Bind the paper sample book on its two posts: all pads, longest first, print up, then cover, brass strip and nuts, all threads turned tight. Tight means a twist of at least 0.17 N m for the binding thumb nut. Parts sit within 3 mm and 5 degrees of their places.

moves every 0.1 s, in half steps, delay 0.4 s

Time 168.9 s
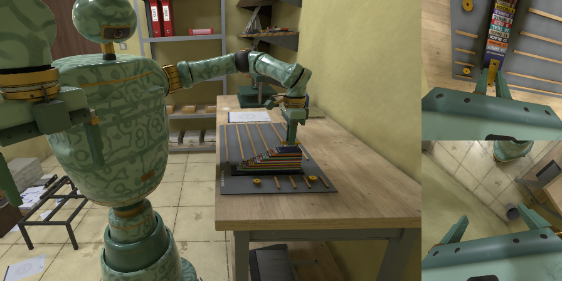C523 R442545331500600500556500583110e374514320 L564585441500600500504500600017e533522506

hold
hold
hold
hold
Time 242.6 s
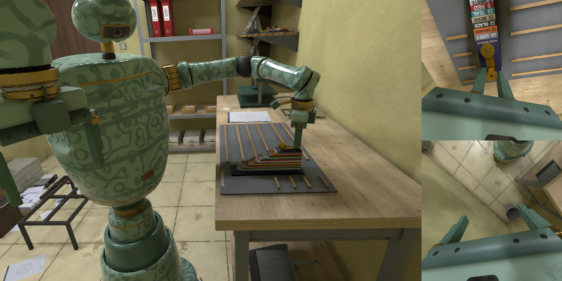C523 R442545331500600500556500583110e374514320 L570587441500600500550500587024e534527504

L497502500500616503500
L497502500500614503500e501514496
L497502500500614503500
L497502500499614501500
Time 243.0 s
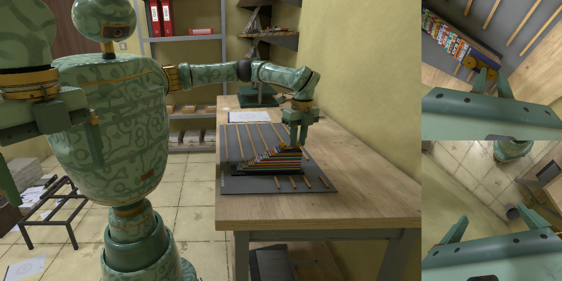C523 R442545331500600500556500583110e374514320 L570587441500600500598500521024e535532504

L497502500499614501500
L497502500500614503500
L497502500500614503500
L497502500500614503500
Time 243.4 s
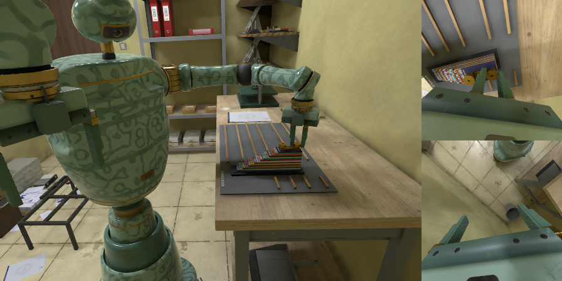C523 R442545331500600500556500583110e374514320 L570587441500600500581500441024e535535504

L497502500499614501500
L497502500499614501500
L497502500499614501500
L497502500499614501500
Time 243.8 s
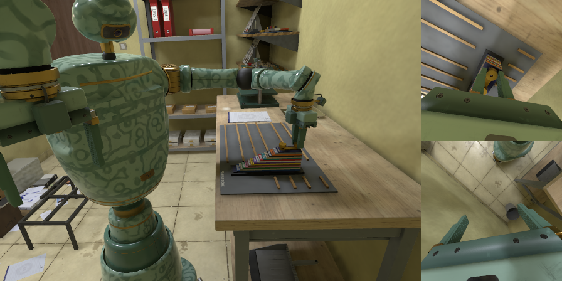C523 R442545331500600500556500583110e374514320 L570587441500600500511500401024e535540503

L497502500499614501500
L497502500500614503500
L497502500500608503500
L497502500499568501500
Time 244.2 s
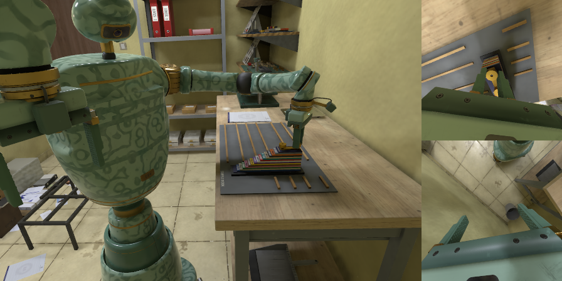C523 R442545331500600500556500583110e374514320 L570587441501600500433501425024e534544502

L497502500499526501500
hold
hold
L497502500501452501510
